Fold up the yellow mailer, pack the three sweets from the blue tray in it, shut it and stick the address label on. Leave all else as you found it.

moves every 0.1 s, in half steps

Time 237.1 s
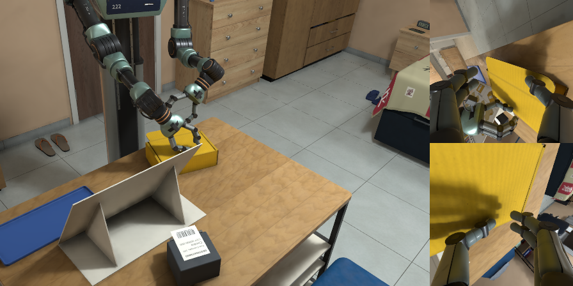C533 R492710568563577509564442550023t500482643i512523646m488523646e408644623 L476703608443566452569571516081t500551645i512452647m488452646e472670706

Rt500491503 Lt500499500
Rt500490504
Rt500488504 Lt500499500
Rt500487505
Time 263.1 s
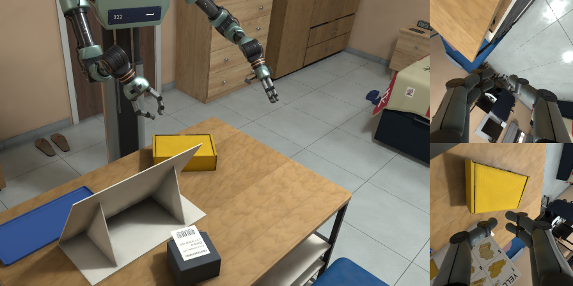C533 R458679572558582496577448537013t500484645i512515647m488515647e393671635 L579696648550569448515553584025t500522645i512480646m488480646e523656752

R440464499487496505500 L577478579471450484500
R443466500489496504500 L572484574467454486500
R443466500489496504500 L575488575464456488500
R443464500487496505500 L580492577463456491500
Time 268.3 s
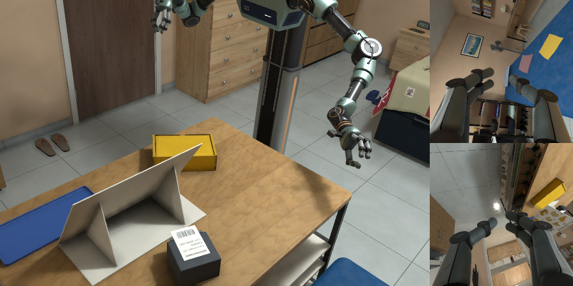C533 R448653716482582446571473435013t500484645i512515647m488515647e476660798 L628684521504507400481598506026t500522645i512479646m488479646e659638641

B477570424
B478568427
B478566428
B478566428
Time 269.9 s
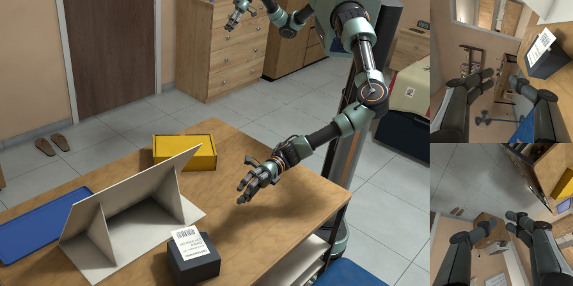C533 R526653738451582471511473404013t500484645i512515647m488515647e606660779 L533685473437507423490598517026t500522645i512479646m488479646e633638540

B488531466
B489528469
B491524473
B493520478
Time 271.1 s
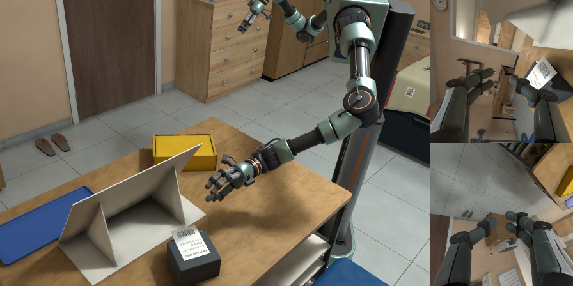C533 R542653736448582479497473404013t500484645i512515647m488515647e628660765 L511684473427507432492598518026t500522645i512479646m488479646e620638524

R504516500e499520498 L504516500e501520502
R504532500e500536500 L504532500e500536500
R503546501e502546499 L503546501e500552504
R501548502e503544498 L501546502e499554507
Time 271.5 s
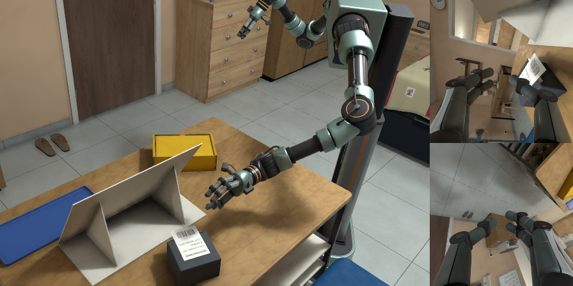C533 R542661736447582479497473404013t500484645i512515647m488515647e629666765 L511693473427507432492598518026t500522645i512479646m488479646e620645525

R502546503e503544498 L501542502e498550505
R504538502e500540500 L501536502e500540500
R504538502e497542499 L503536501e500540500
R503538501e497542499 L503538501e500540500
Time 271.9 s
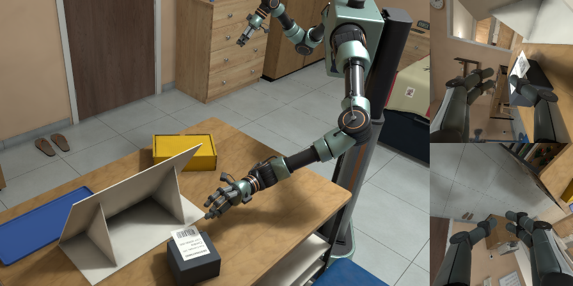C533 R542671736447582479497473404013t500484645i512515647m488515647e629676765 L511702473427507432492598518026t500522645i512479646m488479646e620655526

R503534501e495540498 L503532501e499536498
R503524501e489534501 L501522502e500522491
hold
hold
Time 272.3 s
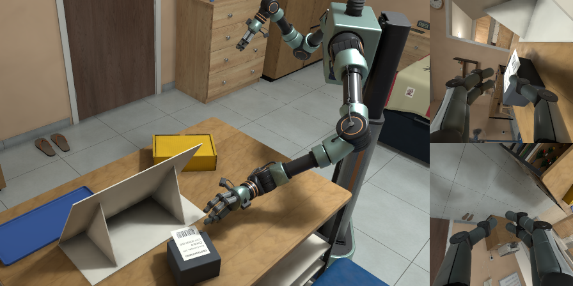C533 R542675736447582479497473404013t500484645i512515647m488515647e628682765 L511706473427507432492598518026t500522645i512479646m488479646e620660524

hold
hold
hold
L499512510
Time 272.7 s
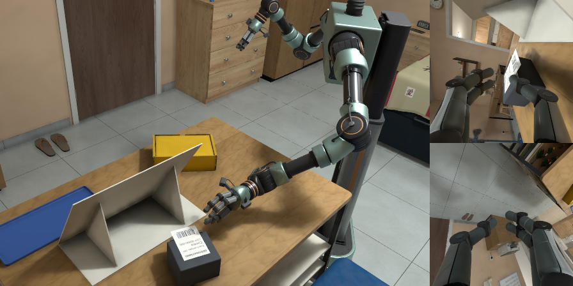C533 R542675736447582479497473404013t500484645i512515647m488515647e628682765 L511706473427507432492598518026t500522645i512479646m488479646e620660524

L494524517500498500500
L489526518
L488524516500498500500
L486522508
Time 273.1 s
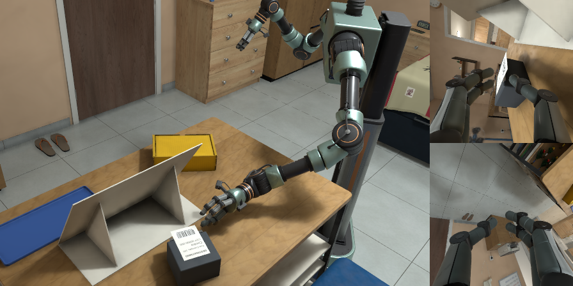C533 R542675736447582479497473404013t500484645i512515647m488515647e628682765 L508713476428507431492598518026t500522645i512479646m488479646e619669530

L488516502
L493508499
hold
hold
hold
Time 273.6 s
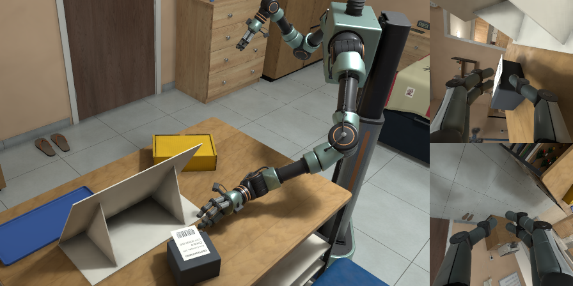C533 R542675736447582479497473404013t500484645i512515647m488515647e628682765 L506715476428507431492598518026t500522645i512479646m488479646e617673533

hold
hold
L504494502
L506494503
hold
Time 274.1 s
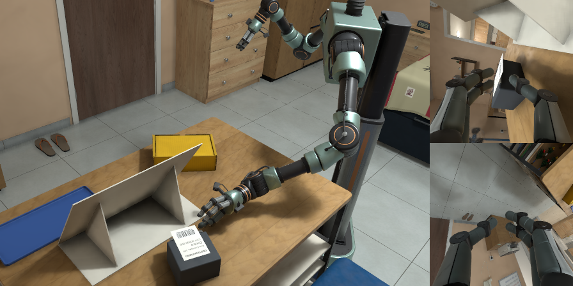C533 R542675736447582479497473404013t500484645i512515647m488515647e628682765 L507714476428507431492598518026t500522645i512479646m488479646e617672532

hold
L499496498
L489498488
L477500476
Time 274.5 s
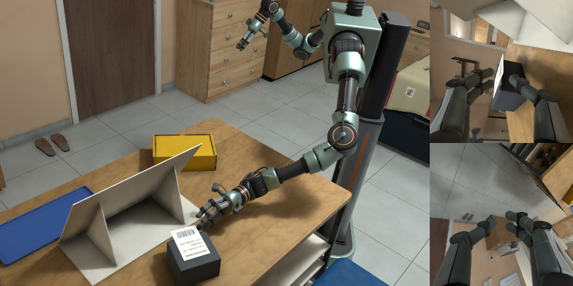C533 R542675736447582479497473404013t500484645i512515647m488515647e628682765 L505714474428507431492598518026t500522645i512479646m488479646e616673533

L474500474
L475500475
L477498476
L477498476
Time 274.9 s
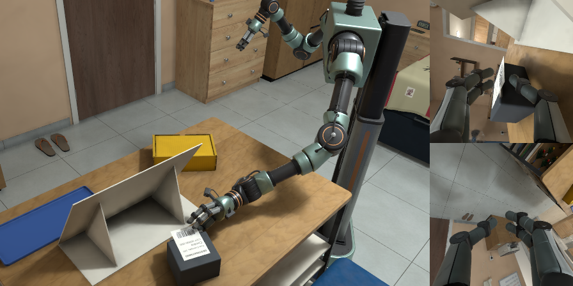C533 R542675736447582479497473404013t500484645i512515647m488515647e628682765 L499715468428507431492598518026t500522645i512479646m488479646e608675537

L477498476
L478498478
L489500488
hold
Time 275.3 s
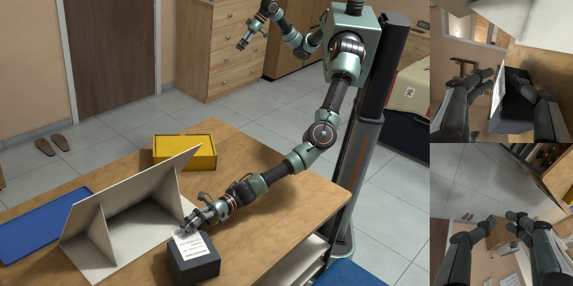C533 R542675736448582479497473404013t500484645i512515647m488515647e628682765 L495715465428507431492598518026t500522645i512479646m488479646e600676540

L503496501
hold
Lt500496500i500503500m500503500
Lt500495500i500504500m500504500
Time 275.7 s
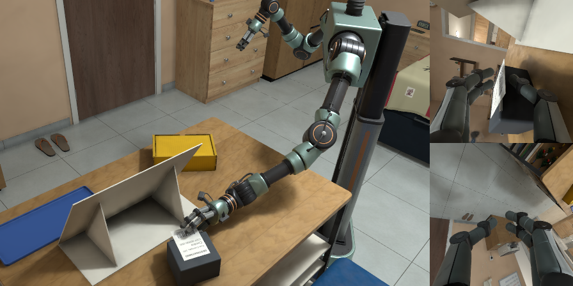C533 R542675736447582479497473404013t500484645i512515647m488515647e628682765 L495715465428507431492598518023t500521645i512480646m488480646e599676541

Li500504500m500504500
Lt500495500i500504500m500504500
Lt500495500i500504500m500504500
Lt500495500i500504500m500504500
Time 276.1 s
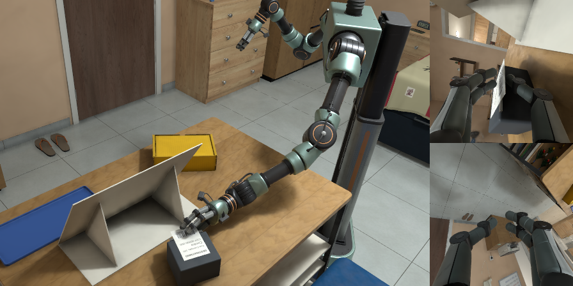C533 R542675736447582479497473404013t500484645i512515647m488515647e628682765 L495715465428507431492598518012t500515645i512485646m488485646e599676540

Lt500495500i500504500m500504500
Lt500495500i500504500m500504500
Lt500495500i500504500m500504500
Lt500495500i500505500m500504500
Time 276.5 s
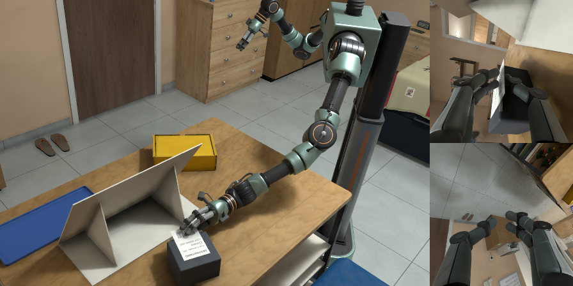C533 R542675736447582479497473404013t500484645i512515647m488515647e628682765 L495715465428507431492598518002t500509645i512490646m488489646e599676540

Lt500496500i500505500m500504500
Lt500501500i500505500m500500501
Lt500499500i500500499m500501500
Lt500493497i500504498m500506498
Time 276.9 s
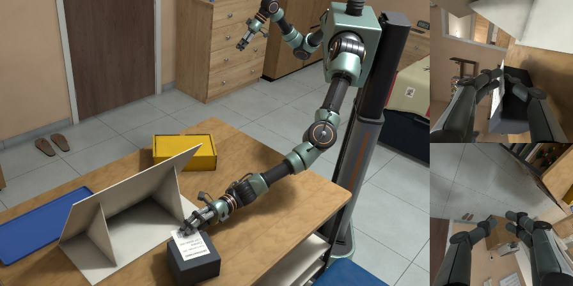C533 R542675736447582479497473404013t500484645i512515647m488515647e628682765 L495715465428507431492598518000t500508646i512493646m488490647e599676540

Lt500486493i500507496m500510495
Lt500484491i500511495m500513494
hold
Lt500489495i500507497m500509496
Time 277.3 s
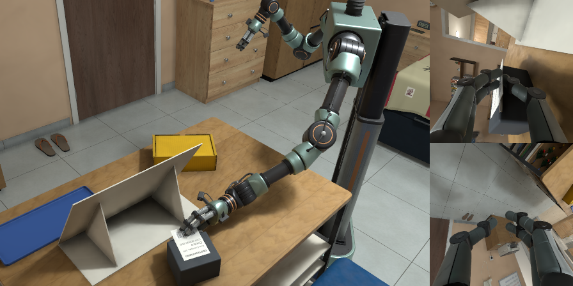C533 R542675736447582479497473404013t500484645i512515647m488515647e628682765 L495715465428507431492598518000t500506645i512494646m488491646e599676541

hold
hold
R463518484487494498500 L503486501
R424538463476488495500 L502472503
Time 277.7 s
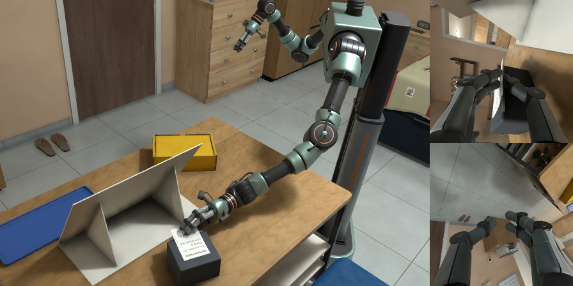C533 R537678733449581472500467406013t500484645i512515647m488515647e625684761 L495714465428507431492598519000t500507645i512494646m488492646e600676540

R411546452473486492500 L499458507t500488494i500508497
R412544451473486492500 L498440508t500486493i500509496m500508496
R412544453471486493500 L500438512t500490495i500507497m500506498
R412544453471486493500 L499436514t500490495
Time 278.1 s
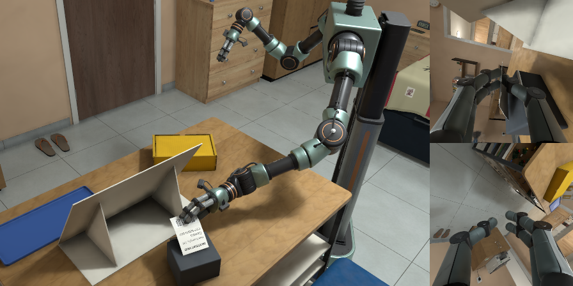C533 R519687724457577452506450414013t500484645i512515647m488515647e608688743 L494704466428507431492598518000t500506645i512494646m488493646e606671534

R412544453471486493500 L498438513
R414544457474488494500 L500442509m500507497
R424538463476490495500 L510448501
R436532467480492497500 L517456497
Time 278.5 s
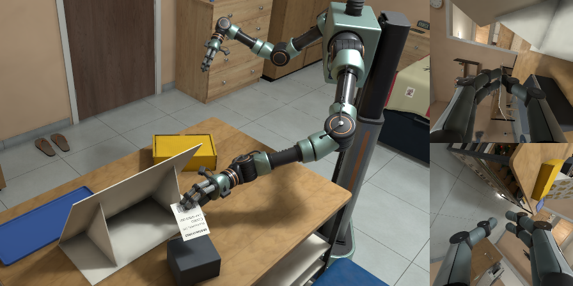C533 R499697712468566432512432428013t500484645i512515647m488515647e594680734 L495692467428507431493598518000t500506645i512494646m488492646e610661527

R446528473483492498500 L520462495
R467516482487496498500 L516474496
R488504495
L504494502
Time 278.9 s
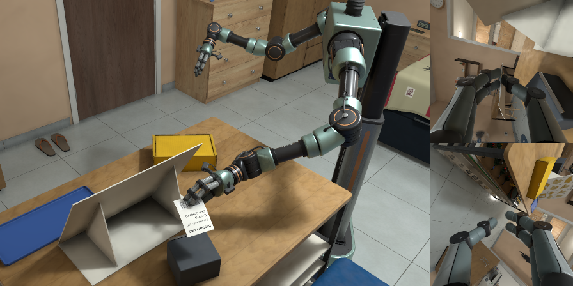C533 R493700709471561426513426434013t500484645i512515647m488515647e587673733 L497688467428507431492598518000t500506645i512494646m488492646e611653523

hold
hold
hold
hold
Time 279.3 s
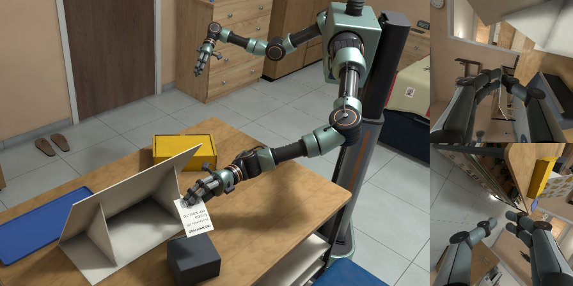C533 R493700709471561427513427433013t500484645i512515647m488515647e587673733 L497688467428507431492598518000t500506645i512494646m488492646e611653523

B501497504
B503492510
R502498503 B506487516
B508483521
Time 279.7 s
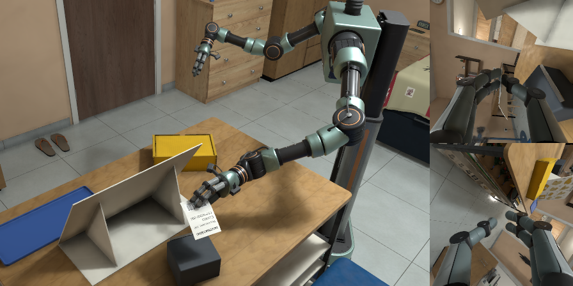C533 R490700707473561426515427434013t500484645i512515647m488515647e584673734 L502688465430507429492598518000t500506645i512494646m488492646e614653525

B510478526
B512473531
B514469537
B516465543
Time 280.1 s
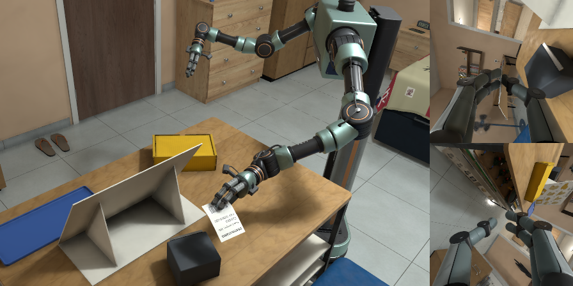C533 R481700703481561423522427436013t500484645i512515647m488515647e573673739 L519688464438507422490598517000t500506645i512494646m488492646e623653533

B518462547
B520459552
B522455556
B524451560
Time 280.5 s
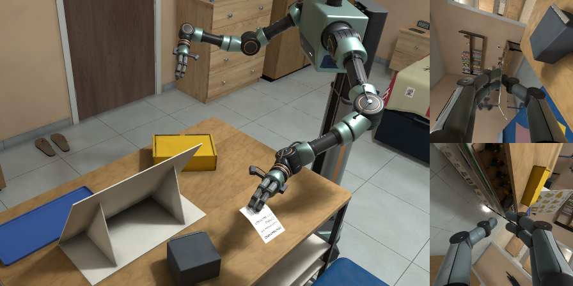C533 R469700695493561421532427440013t500484645i512515647m488515647e555673745 L545688464451507413487598515000t500506645i512494646m488492646e636653549

B526448564
B527446567
B529443572
B530441574
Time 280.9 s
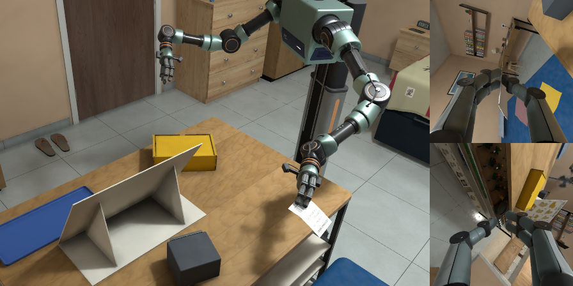C533 R456700681510561422544427448013t500484645i512515647m488515647e530673748 L578688472470507405484598512000t500506645i512494646m488492646e649653573

B531440575
B532437579
B533435582
B534434583
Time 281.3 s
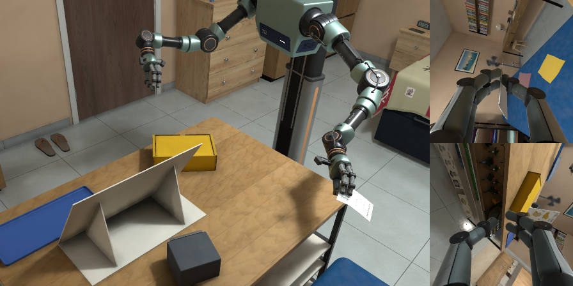C533 R444700662528561426555427460013t500484645i512515647m488515647e501673744 L613688488494507400482598508000t500506645i512494646m488492646e658653603

B534435581
Lt500489495i500509496 B535433583
Lt500490495i500508496 B534433584
B534434583
